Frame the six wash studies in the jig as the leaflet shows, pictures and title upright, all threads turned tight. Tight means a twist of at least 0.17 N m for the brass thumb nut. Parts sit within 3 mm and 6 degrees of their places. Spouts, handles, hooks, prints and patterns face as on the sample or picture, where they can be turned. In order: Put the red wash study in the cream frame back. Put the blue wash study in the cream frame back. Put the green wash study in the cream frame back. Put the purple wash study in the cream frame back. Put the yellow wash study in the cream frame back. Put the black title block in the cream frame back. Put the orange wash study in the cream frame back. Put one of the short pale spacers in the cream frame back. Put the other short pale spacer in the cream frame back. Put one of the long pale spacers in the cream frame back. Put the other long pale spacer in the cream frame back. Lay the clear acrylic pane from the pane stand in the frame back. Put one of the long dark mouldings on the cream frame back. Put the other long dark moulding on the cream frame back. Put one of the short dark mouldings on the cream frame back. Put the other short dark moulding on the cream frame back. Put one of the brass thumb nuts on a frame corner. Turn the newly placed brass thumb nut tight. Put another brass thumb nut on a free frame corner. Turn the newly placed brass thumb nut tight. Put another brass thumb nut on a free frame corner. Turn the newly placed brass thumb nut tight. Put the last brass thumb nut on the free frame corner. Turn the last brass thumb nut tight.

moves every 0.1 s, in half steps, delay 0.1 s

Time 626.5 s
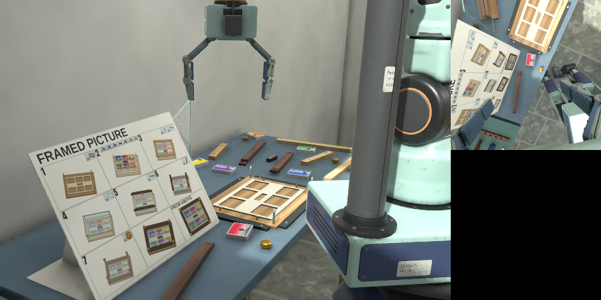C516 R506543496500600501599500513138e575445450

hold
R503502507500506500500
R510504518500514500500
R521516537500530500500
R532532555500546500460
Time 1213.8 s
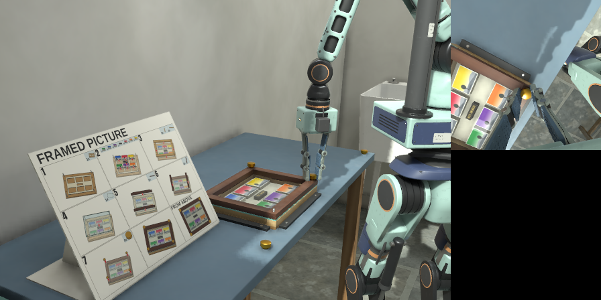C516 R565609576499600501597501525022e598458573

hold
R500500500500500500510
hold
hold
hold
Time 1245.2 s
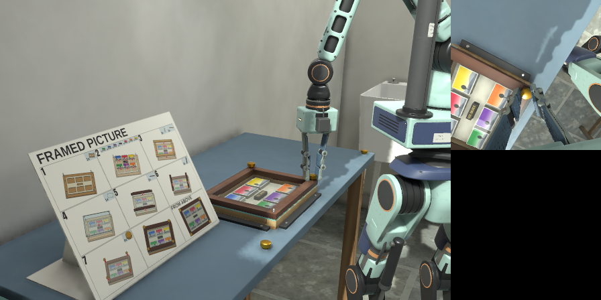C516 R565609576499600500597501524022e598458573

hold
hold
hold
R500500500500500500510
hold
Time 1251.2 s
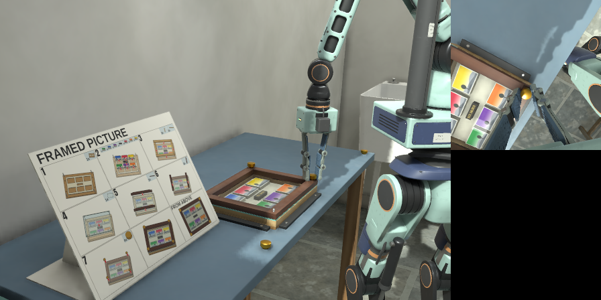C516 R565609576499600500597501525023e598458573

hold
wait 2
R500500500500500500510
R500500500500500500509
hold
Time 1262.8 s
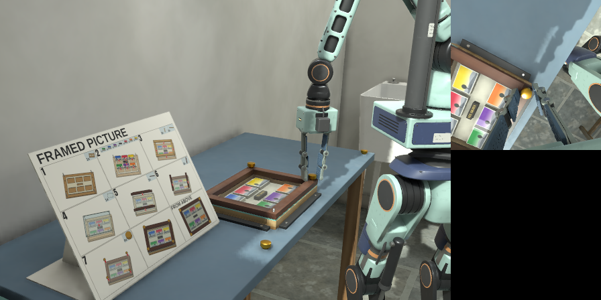C516 R564609576499600500597501525032e599458573

hold
hold
hold
hold
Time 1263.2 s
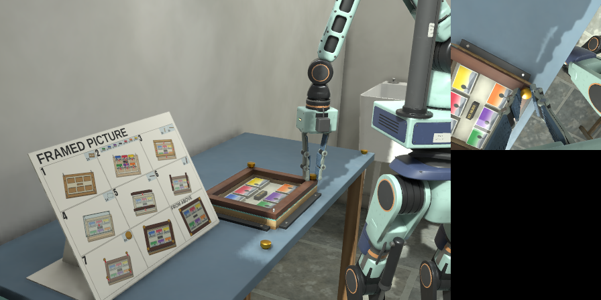C516 R565609576499600500597501525023e598458573

hold
hold
hold
R500500500500500500510
hold
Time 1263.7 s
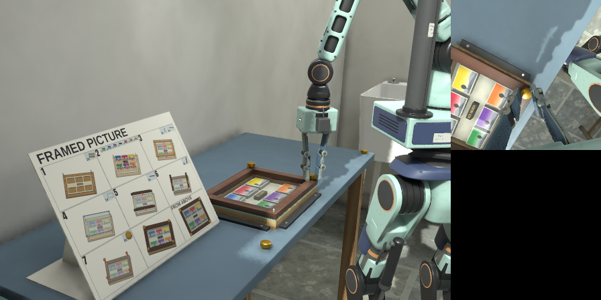C516 R565609576499600500597501525024e598458573

hold
hold
R502502500500500500479
hold
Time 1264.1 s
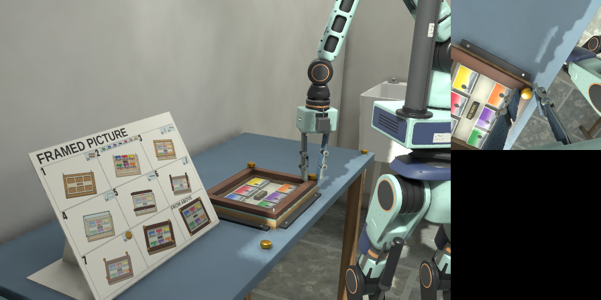C516 R565609576499600500597501525032e598458573

R500502500
hold
hold
hold
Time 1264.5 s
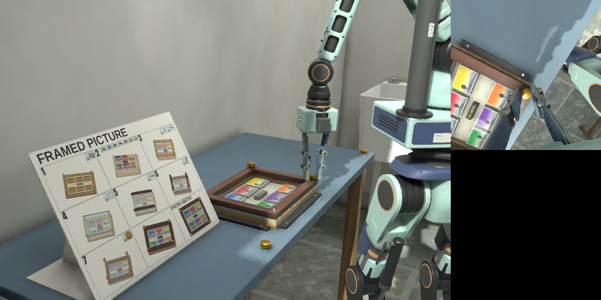C516 R565609576499600500597501525022e598458573

hold
hold
R500500500500500500510
hold
hold
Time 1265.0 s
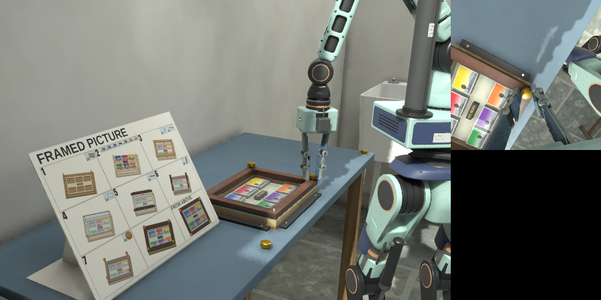C516 R565609576499600500597501525032e599458573

R500502500
R500502500500500500479
hold
hold
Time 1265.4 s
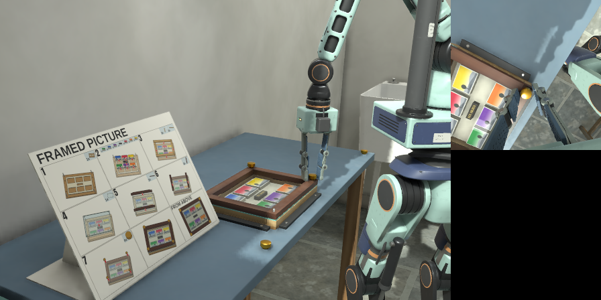C516 R565609576499600500597501525024e598458573

hold
hold
hold
hold
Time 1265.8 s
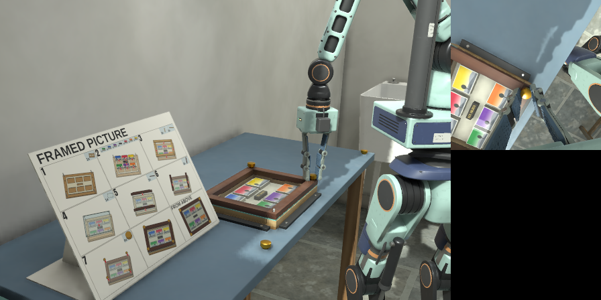C516 R565609576499600500597501525022e598458573

hold
R500500500500500500510
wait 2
R500502500
R500502500500500500479
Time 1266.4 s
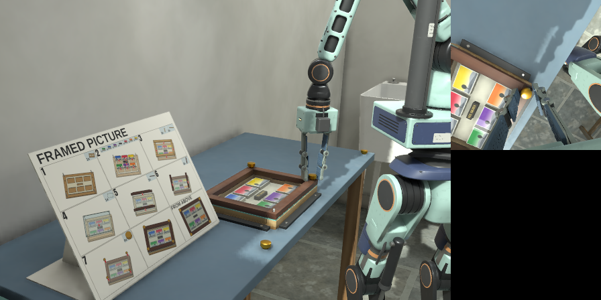C516 R565609576499600500597501525032e598458573

hold
hold
hold
hold
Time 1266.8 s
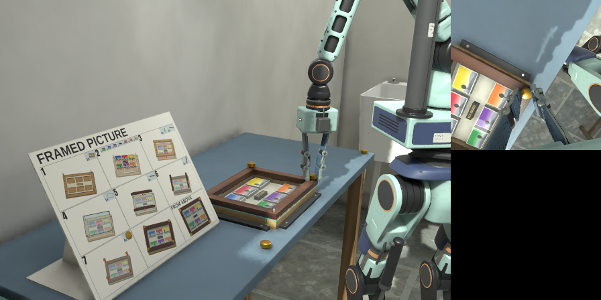C516 R565609576499600500597501525022e598458573

hold
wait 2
R500500500500500500510
hold
hold
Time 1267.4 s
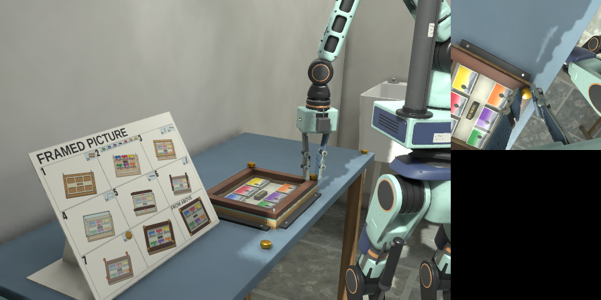C516 R565609576499600500597501525025e599458573

R500502500
R500502500500500500479
hold
hold
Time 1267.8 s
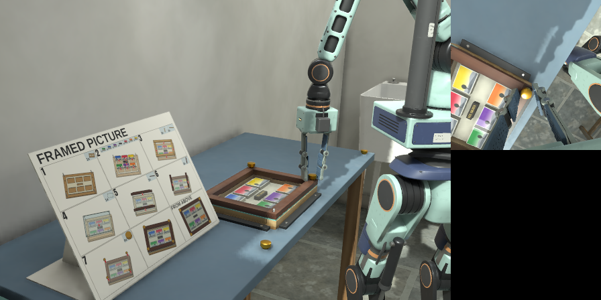C516 R565609576499600500597501525027e598458573

hold
hold
hold
hold
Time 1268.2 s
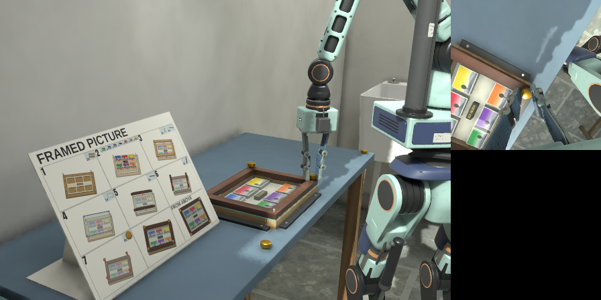C516 R565609576499600500597501525022e598458573

hold
R500500500500500500510
hold
hold
R500502500
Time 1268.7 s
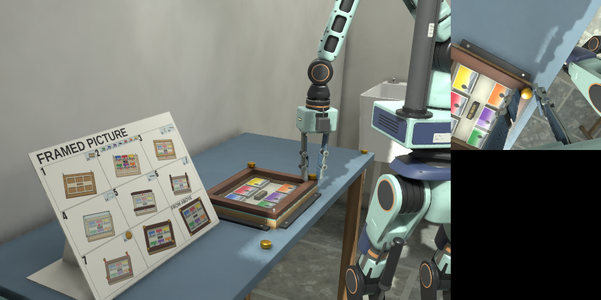C516 R564609576499600500597501525032e599458573

R500502500500500500479
hold
hold
hold
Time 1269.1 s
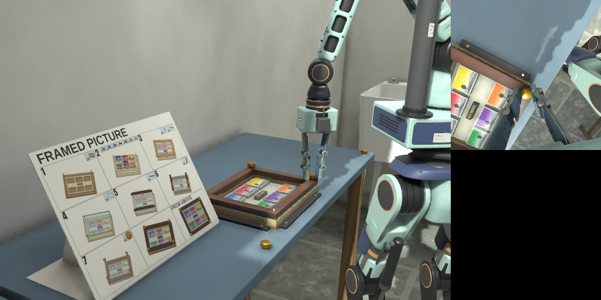C516 R565609576499600500597501525023e598458573

hold
hold
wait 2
R500500500500500500510
hold
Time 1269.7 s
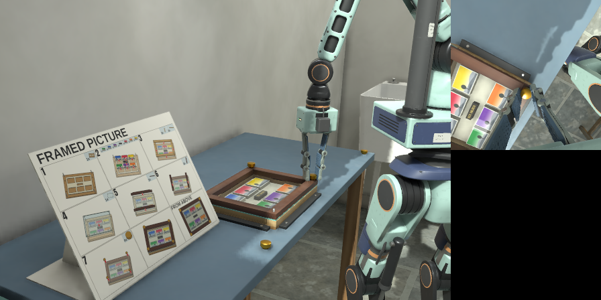C516 R565609576499600500597501525022e598458573

hold
hold
R500502500500500500479
hold
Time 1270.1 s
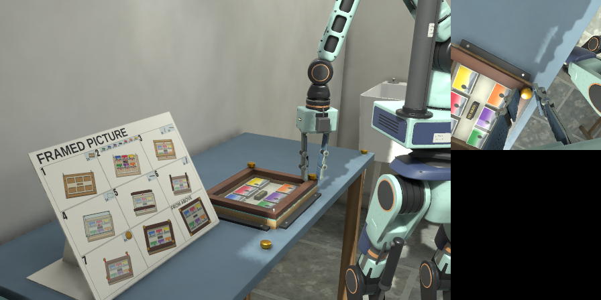C516 R565609576499600500597501525032e598458573

hold
hold
hold
hold
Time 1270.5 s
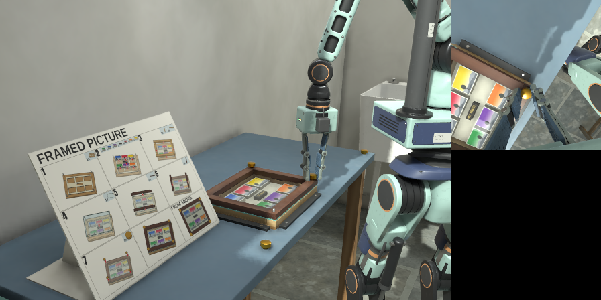C516 R565609576499600500597501525022e598458573

hold
hold
R500500500500500500510
hold
hold
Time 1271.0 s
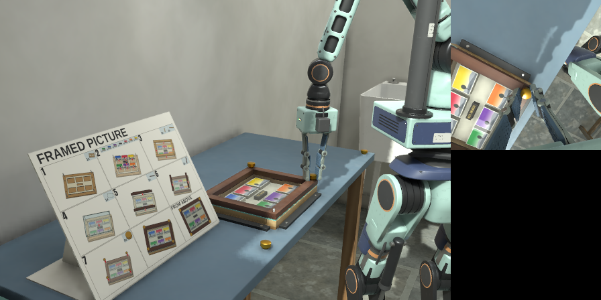C516 R565609576499600500597501525028e598458573

hold
R498502500500500500479
hold
hold
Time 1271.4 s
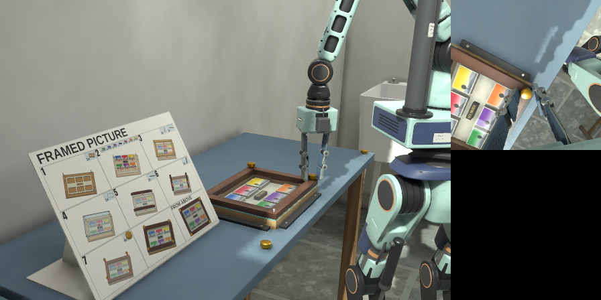C516 R564609576499600500597501525025e598458573

hold
hold
hold
hold
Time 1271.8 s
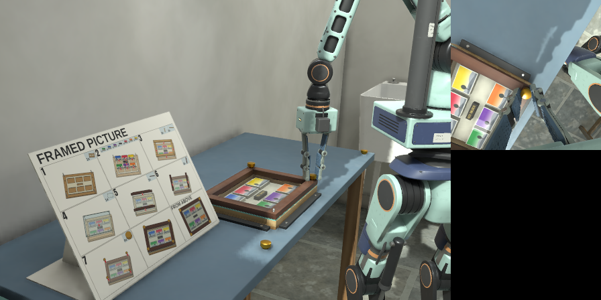C516 R565609576499600501597500525022e598458573

hold
R500500500500500500510
hold
hold
hold
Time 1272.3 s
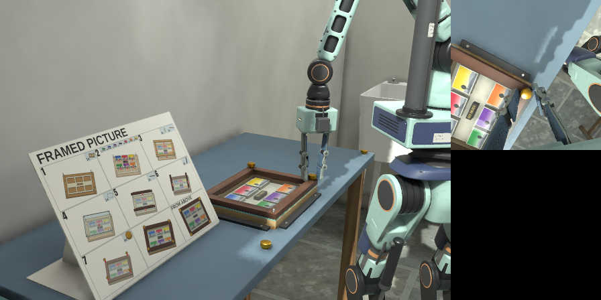C516 R564609576499600501597501525032e598458573

R500502500500500500479
hold
hold
hold
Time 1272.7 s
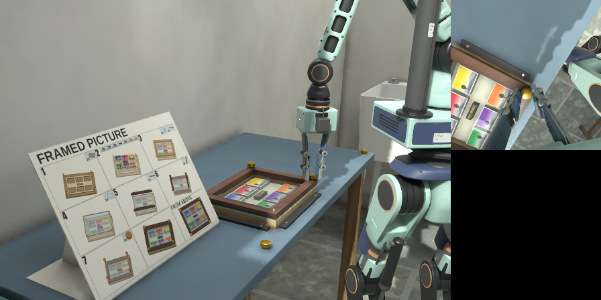C516 R565609576499600501597501525023e598458573

hold
hold
hold
hold
R500500500500500500510
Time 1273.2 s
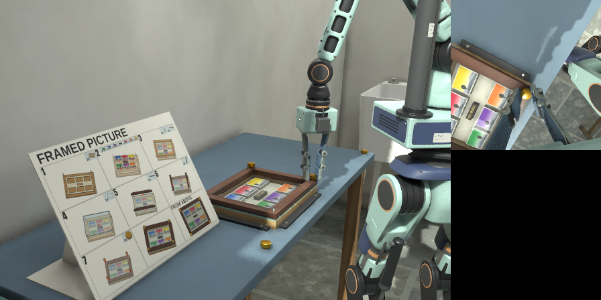C516 R565609576499600501597501525022e598458573

hold
hold
hold
R500502500500500500479
hold
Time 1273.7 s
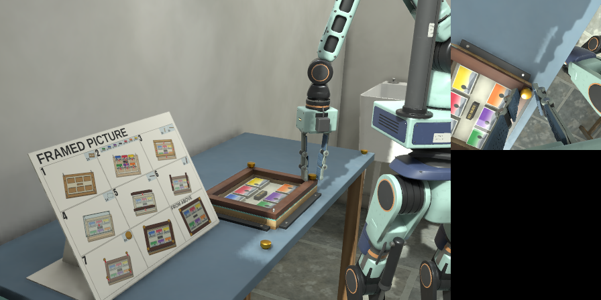C516 R565609576499600500597501525032e598458573

hold
hold
hold
hold
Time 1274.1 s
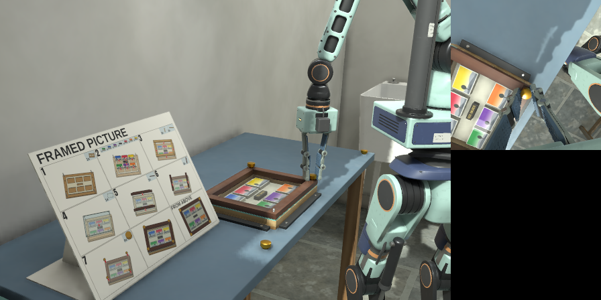C516 R565609576499600500597501525022e598458573

hold
hold
R500500500500500500510
hold
hold
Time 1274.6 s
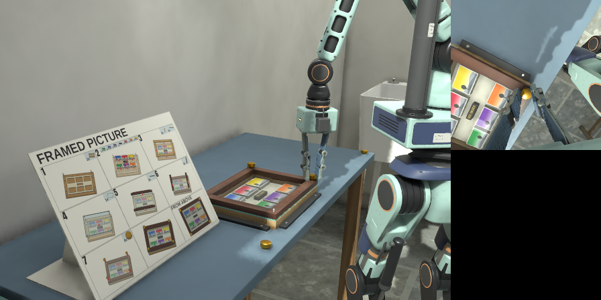C516 R564609576499600500597501525031e598458573

hold
R500502500500500500479
hold
hold
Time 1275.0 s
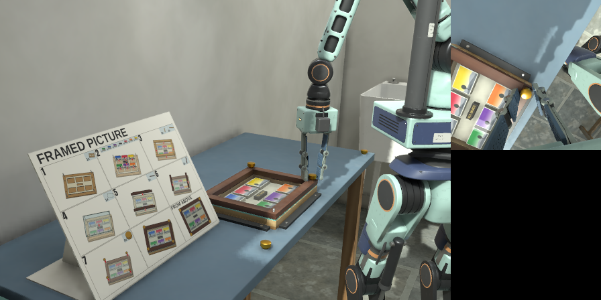C516 R565609576499600500597501525024e598458573

hold
hold
hold
hold
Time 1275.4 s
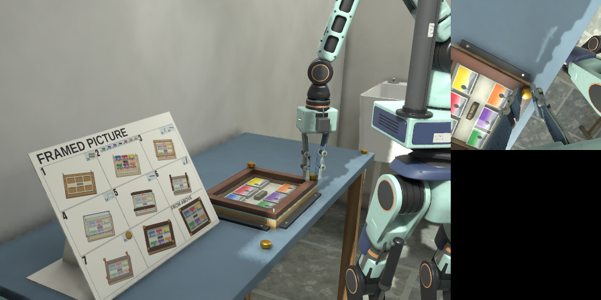C516 R565609576499600500597501525022e598458573

hold
R500500500500500500510
hold
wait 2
R500502500500500500479
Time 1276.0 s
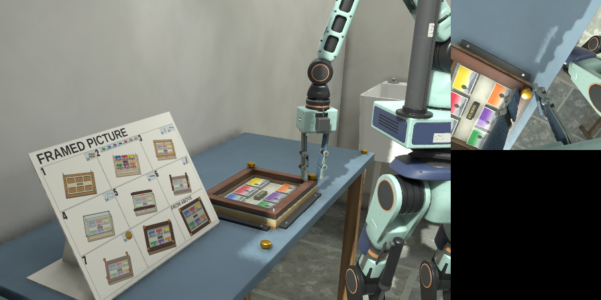C516 R564609576499600500597501525032e598458573

hold
hold
hold
hold
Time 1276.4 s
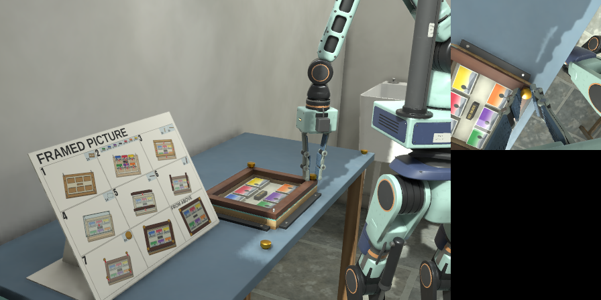C516 R565609576499600500597501525023e598458573

hold
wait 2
R500500500500500500510
hold
hold
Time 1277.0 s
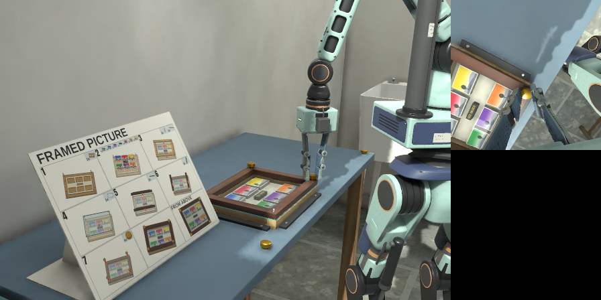C516 R565609576499600500597501525027e598458573

hold
R500502500500500500479
hold
hold
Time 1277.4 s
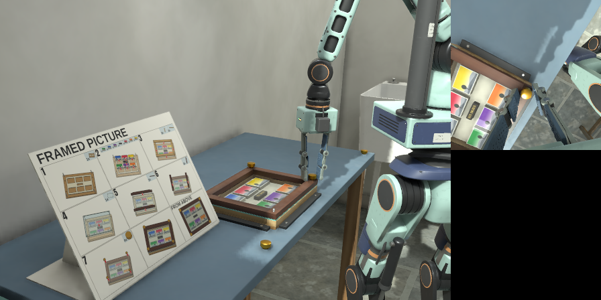C516 R565609576499600500597501525026e598458573

hold
hold
hold
hold
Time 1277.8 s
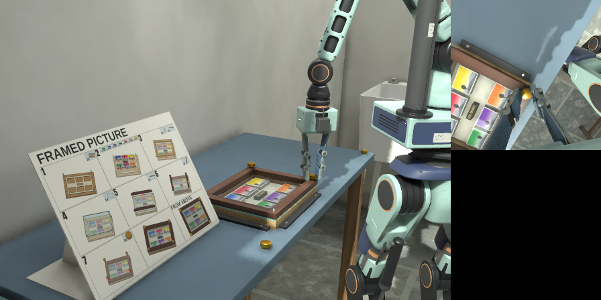C516 R565609576499600500597501525022e598458573

hold
R500500500500500500510
hold
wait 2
R500502500500500500479
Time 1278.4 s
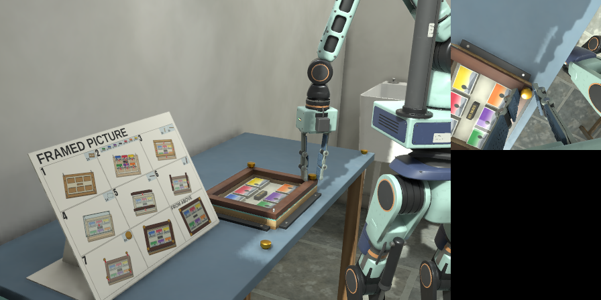C516 R564609576499600500597501525032e598458573

hold
hold
hold
hold
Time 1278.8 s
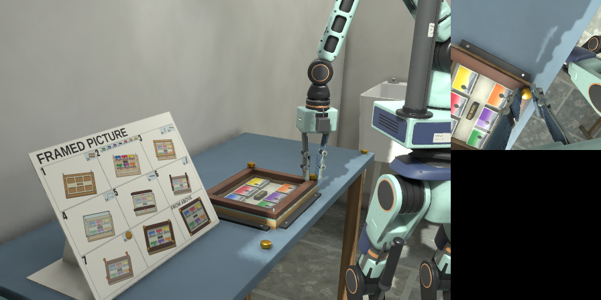C516 R565609576499600500597501525023e598458573

hold
hold
hold
R500500500500500500510
hold
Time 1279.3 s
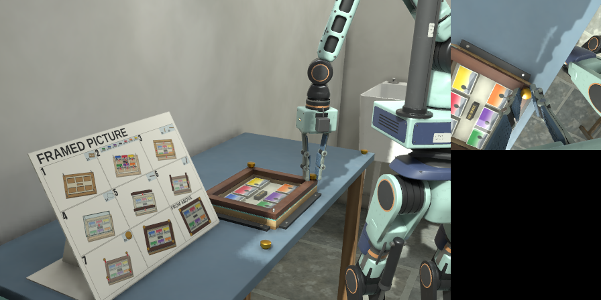C516 R565609576499600500597501524022e598458573

hold
hold
R500502500500500500479
hold
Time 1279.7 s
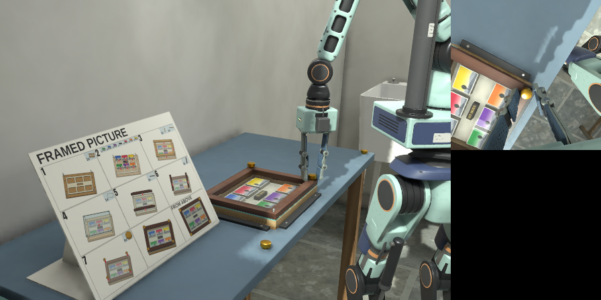C516 R564609576499600500597501524032e598458573

hold
hold
hold
hold
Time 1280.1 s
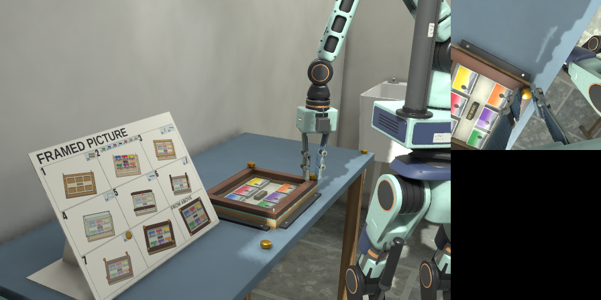C516 R565609576499600500597501524022e598458573

hold
hold
R500500500500500500510
hold
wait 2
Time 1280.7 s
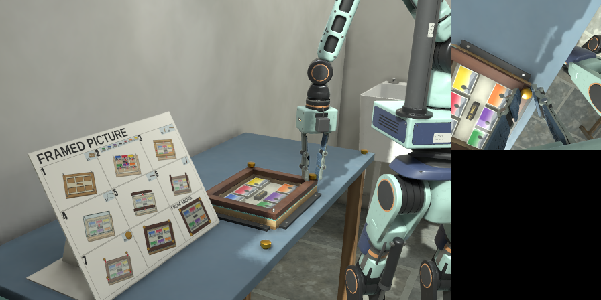C516 R564609576499600500597501524032e598458573

R500502500500498500479
hold
hold
hold
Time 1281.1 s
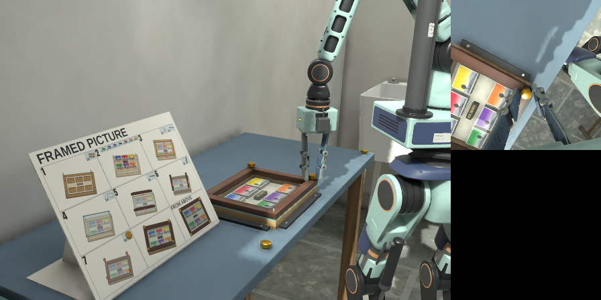C516 R565609576499600500597501525023e598458573

hold
R500500500
hold
hold
R500500500500500500510
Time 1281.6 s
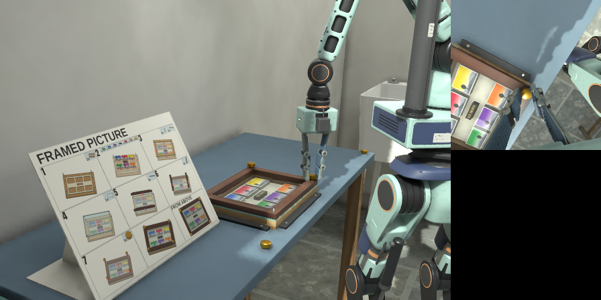C516 R565609576499600500597501525022e598458573

R500500500500500500509
hold
hold
R500502500500500500480
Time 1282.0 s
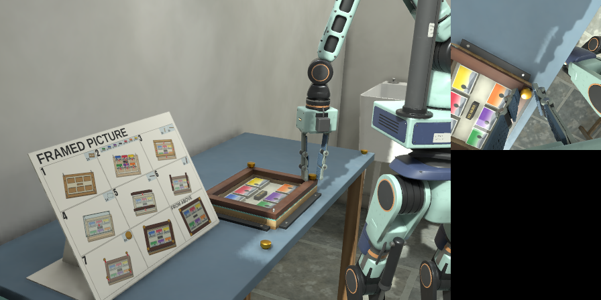C516 R565609576499600500597501525032e598458573

hold
hold
hold
hold
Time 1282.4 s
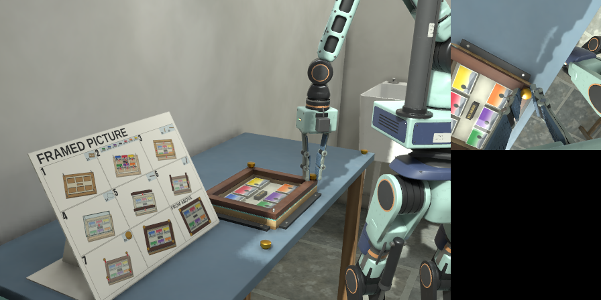C516 R565609576499600501597501525023e598458573

hold
hold
hold
R500500500500500500510
R500500500500500500509
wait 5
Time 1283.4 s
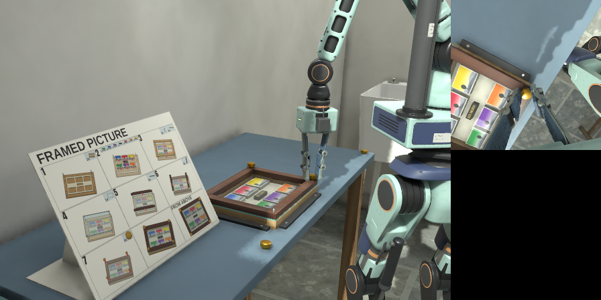C516 R564609576499600500597501525031e598458573

hold
R500502500500500500480
hold
hold
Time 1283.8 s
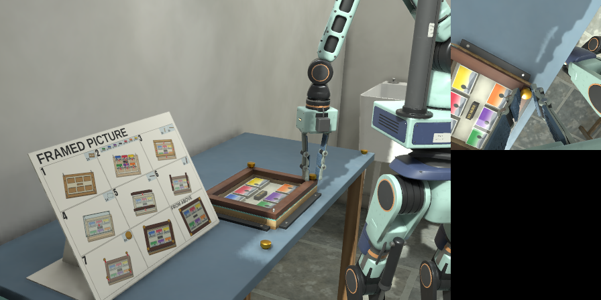C516 R565609576499600500597501525023e598458573

hold
hold
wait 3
R500500500500500500510
hold
